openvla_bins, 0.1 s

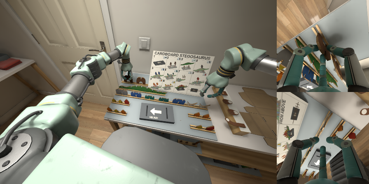R 404 11 553, 0 66 75, -21 73 -65, 24, tips 0 -20 147, 17 10 146, -17 10 146. L -90 -124 790, 1 66 75, 20 -73 65, 24, tips 0 20 146, 17 -10 147, -18 -10 147. Base. Camera 586, 0 -66 -75

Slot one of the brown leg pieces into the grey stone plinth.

128 128 128 128 128 128 43 128 128 128 128 128 128 128 128 128 128 128 128 128 128 128 43 128 128 128 128 128 128 128 128 128 128 128 128
